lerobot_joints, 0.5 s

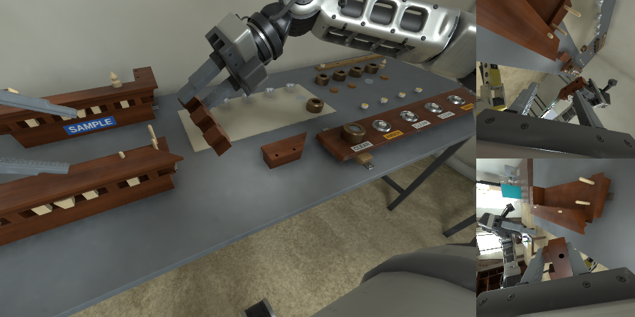R joints 96 60 -85 110 -44 56 23, 410 -88 1050, 0 84 -54, 31 -52 -80, 39. L joints 80 63 -67 114 -51 60 71, 395 99 1045, 1 -85 -53, 43 -48 77, 66. Torso joints 347. Base. Head -24 46. Camera 114 -33 1221, 64 -28 -72, -41 -91 0
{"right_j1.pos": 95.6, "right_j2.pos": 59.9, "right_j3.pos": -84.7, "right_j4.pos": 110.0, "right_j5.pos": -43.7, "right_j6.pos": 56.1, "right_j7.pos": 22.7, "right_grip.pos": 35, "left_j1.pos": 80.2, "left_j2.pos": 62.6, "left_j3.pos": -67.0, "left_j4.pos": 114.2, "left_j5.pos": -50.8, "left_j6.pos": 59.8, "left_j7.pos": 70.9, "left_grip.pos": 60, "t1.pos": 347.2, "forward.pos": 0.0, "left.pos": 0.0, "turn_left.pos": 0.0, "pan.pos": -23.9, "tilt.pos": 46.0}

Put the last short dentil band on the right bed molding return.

{"right_j1.pos": 79.7, "right_j2.pos": 55.0, "right_j3.pos": -77.7, "right_j4.pos": 111.2, "right_j5.pos": -27.5, "right_j6.pos": 37.9, "right_j7.pos": 17.0, "right_grip.pos": 26, "left_j1.pos": 59.6, "left_j2.pos": 63.9, "left_j3.pos": -55.5, "left_j4.pos": 118.6, "left_j5.pos": -34.1, "left_j6.pos": 44.4, "left_j7.pos": 33.7, "left_grip.pos": 60, "t1.pos": 347.2, "forward.pos": -0.1, "left.pos": 0.0, "turn_left.pos": 0.0, "pan.pos": -23.8, "tilt.pos": 46.0}
